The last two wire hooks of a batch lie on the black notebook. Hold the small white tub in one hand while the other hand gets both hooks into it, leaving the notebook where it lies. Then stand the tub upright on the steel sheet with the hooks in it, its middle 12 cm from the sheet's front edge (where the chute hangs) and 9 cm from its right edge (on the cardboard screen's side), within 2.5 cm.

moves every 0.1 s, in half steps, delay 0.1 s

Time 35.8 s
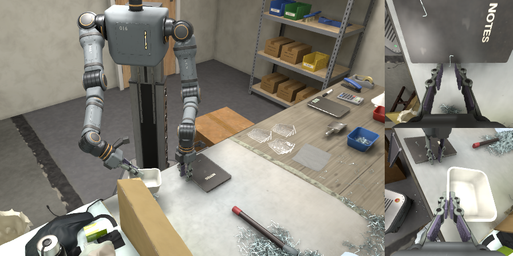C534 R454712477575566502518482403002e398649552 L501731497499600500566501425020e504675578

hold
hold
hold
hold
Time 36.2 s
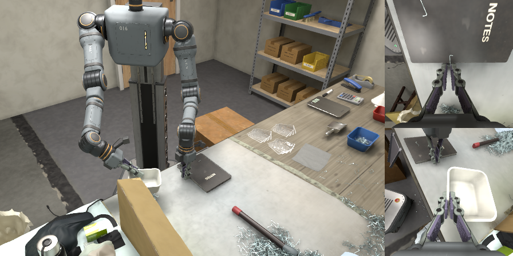C534 R454712477575566502518482403002e398649552 L500731497499600500566501425007e504675578

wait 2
L496480499
L490462494498500500500
L471442478491496508500
L451434463484492514500
L436430448478488521500
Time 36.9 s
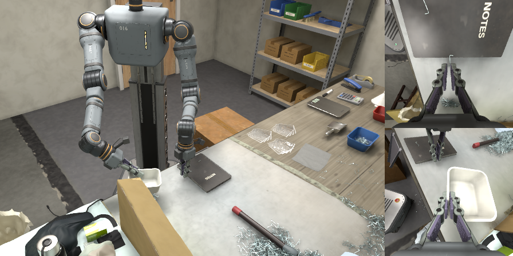C534 R454712477575566502518482403002e398649552 L497724494497600497567500426007e503674577

L428434442472486524500
L425436438471484527500
L423436439471484527500
L423434437471484527500
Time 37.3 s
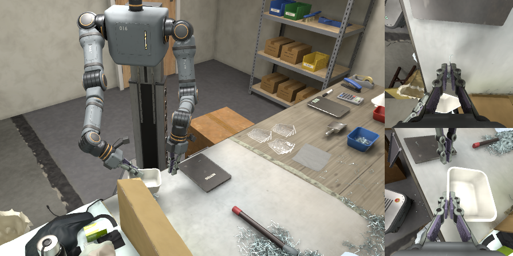C534 R454712477575566502518482403002e398649552 L482710481481595477575499434007e499674574

L423436437469486525500
L423444437469486525500
L421456437471488527500
L438496450481492518500
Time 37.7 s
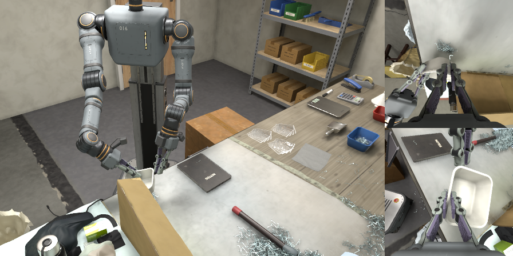C534 R452712476576566500515482403009e397650553 L471700470472587459581498441007e492673571

L456534465490496512500
L468558474495498505500
L475570481
L477576489
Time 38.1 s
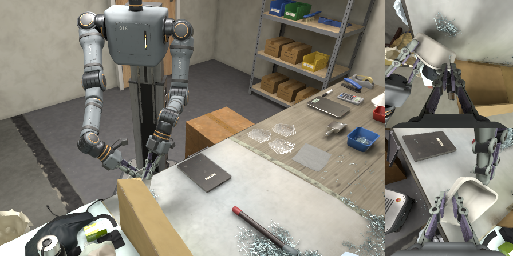C534 R452714476574567501515484402015e397650553 L465703462468582452582499443007e489672569

L476580495
L476572501
hold
hold
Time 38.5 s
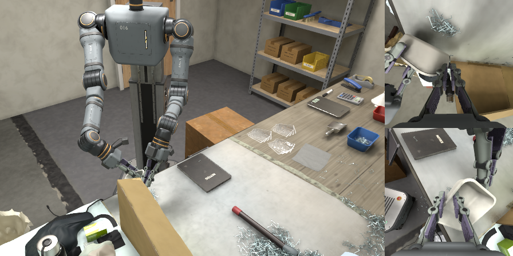C534 R451714476572569500515485402021e398650553 L464710459469581450583497444006e488671568

hold
hold
L488522513
L494518510
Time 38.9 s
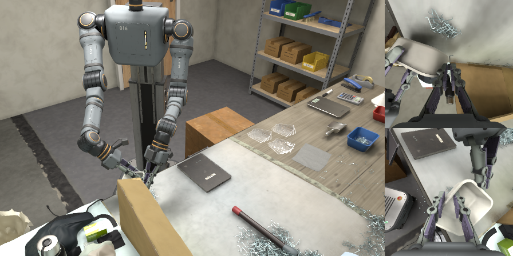C534 R451714476572569500515485402021e398650553 L464710459469581450583497444006e488672569

L500514508
L504508507
R518484506 L508504507
L507502505
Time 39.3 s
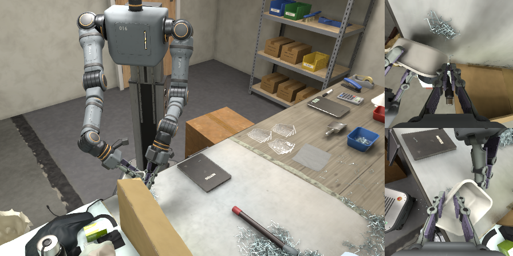C534 R452713476573568501516485402020e398650553 L465710459469582452583498444007e490671568

L509498504
L511496502
L515492501
L518488500
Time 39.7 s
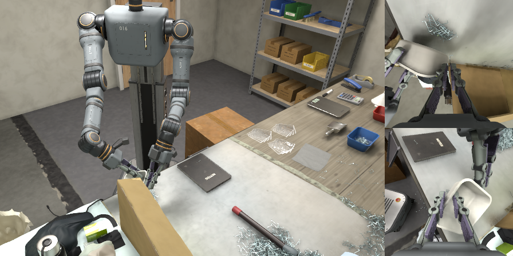C534 R453713476575567501516483403016e398650553 L468709459468582452583499444007e492671567

L520486500
L518488500
L512494499
hold
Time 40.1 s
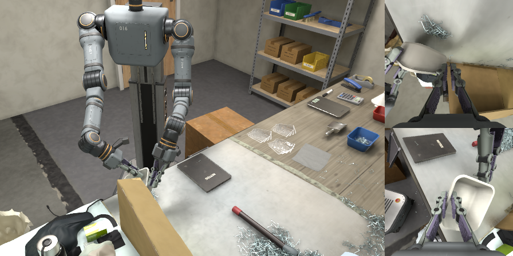C534 R454712476575566501516483403007e398650553 L472706458468582452582500443007e495670566

hold
hold
L507496505
R501494506 L515488505
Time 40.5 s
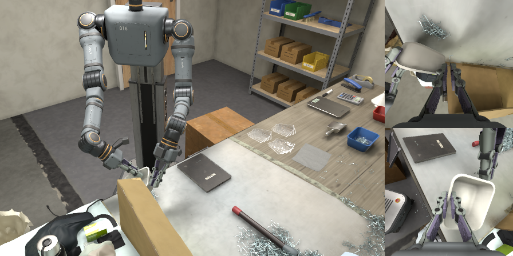C534 R453712476575566501517483403006e398650553 L473706458468582452582500443007e495670566

R495498505498502498500 L520478508
R482502504498508498500 L515472513
R470506502498514498500 L502470520
R456510497500520500500 L488468529
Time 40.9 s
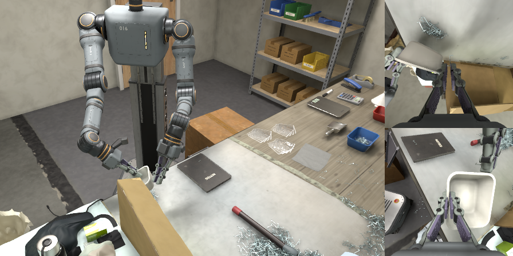C534 R451713476575566497512482402002e397654556 L475701460468582452582500443007e498671567

R452512496500524500500 L478466533
R454514496500524500500 L474466532
R463512498498520498500 L477472527
R473508498498514498500 L482478522
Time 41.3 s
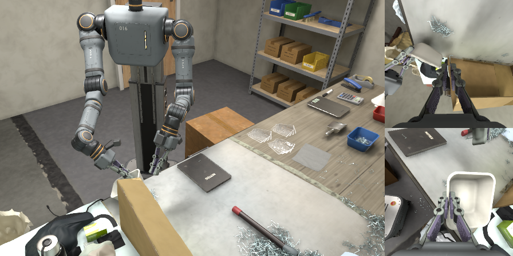C534 R443716475574566486497482402002e394661562 L471695466468582452582499443007e495673570

R484504499500508500500 L491486514502500502500
R492500500500504500500
R498498502
hold
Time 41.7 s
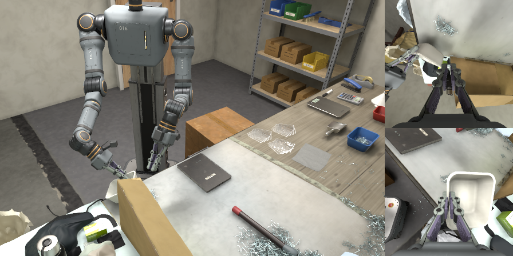C534 R440717474574565483493482402002e394662564 L470694467467582453582501443007e495673571

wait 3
L498498502
hold
R500498500 L497498503
hold
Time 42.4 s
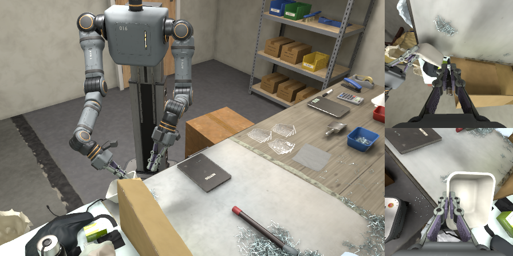C534 R441717474574565483494482402002e394662564 L470694467467582453582501443007e495673571

R500498500
hold
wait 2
R500508502
R500518500500502502500
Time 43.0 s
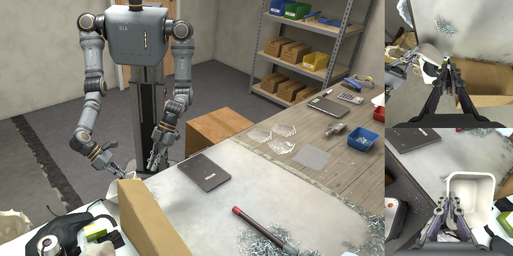C534 R441717474574565483494482402002e394662563 L470694467467582453582501443007e494673571

R502524500
R506522499500502502500
R512516499500502500500
R516516501
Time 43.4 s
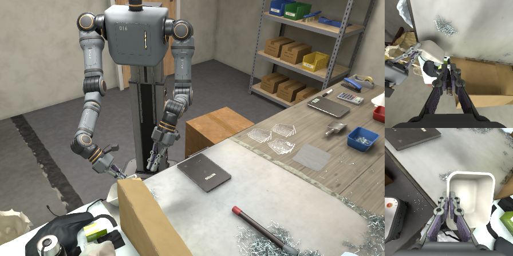C534 R442721473573566483493482402002e394659561 L470693467467582453582500443007e494673571

R517516503
R515516503
R515514503
R513514505
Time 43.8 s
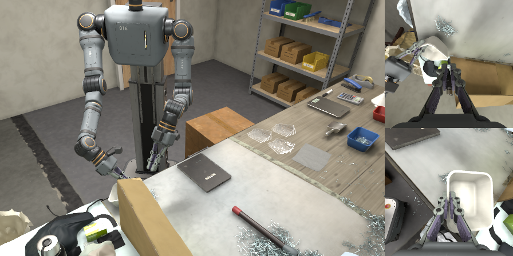C534 R445725473573566482492482402002e395657559 L470694467467582453582500443007e494673571

hold
R503504505
hold
hold
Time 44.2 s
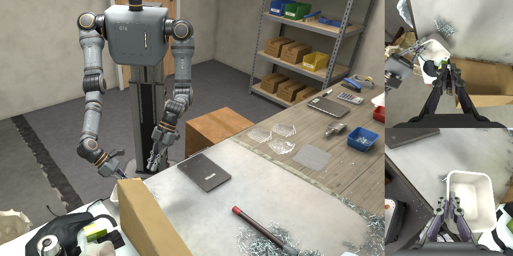C534 R446726472573566482492482402002e395656557 L470694467467582453582500443007e494673571

hold
hold
hold
R503502505502500498500
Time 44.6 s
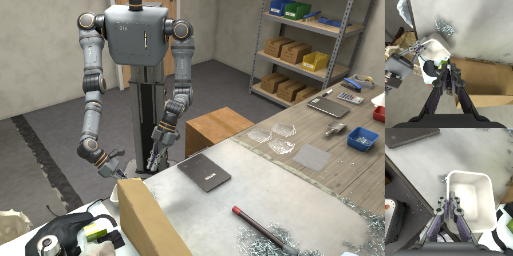C534 R446726472573566482492482402002e395656557 L470694467467582453582500443007e494673571

R505506505503500497500
R507508505
R506506507502500498511 L498498500
hold
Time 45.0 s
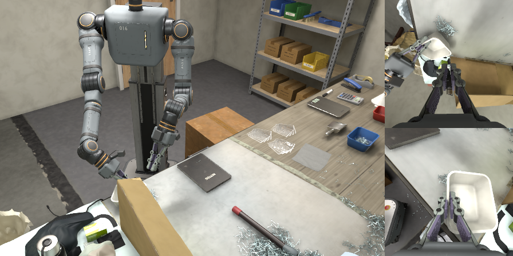C534 R447727472573566483492483402002e395652554 L470694467467582453582500443007e494673571

hold
hold
hold
R491492504
